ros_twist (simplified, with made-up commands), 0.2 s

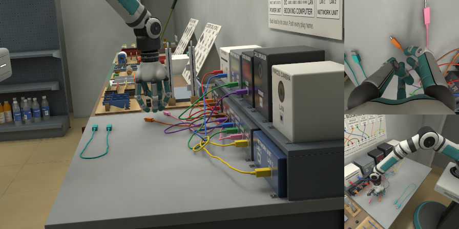R 540 416 54, 0 1 -100, 68 -73 0, 30, tips 0 28 101, 21 -7 147, 12 17 147, -12 17 147, -21 -7 147. Base. Camera 547 -1089 379, 3 97 -23, 100 -5 -7

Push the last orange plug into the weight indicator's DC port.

twist: {linear: {x: -0.034, y: 0.040, z: -0.104}, angular: {x: -0.01, y: 0.01, z: 0.10}}
gripper: {position: 0.030}
thumb: {thumb_x: 0.000, thumb_y: 0.000, thumb_z: 0.000}
index: {index_x: 0.000, index_y: 0.000, index_z: 0.000}
middle: {middle_x: 0.000, middle_y: 0.000, middle_z: 0.000}
ring: {ring_x: 0.000, ring_y: 0.000, ring_z: 0.000}
little: {little_x: 0.000, little_y: 0.000, little_z: 0.000}
cmd_vel: {linear: {x: 0.000, y: 0.000}, angular: {z: 0.00}}
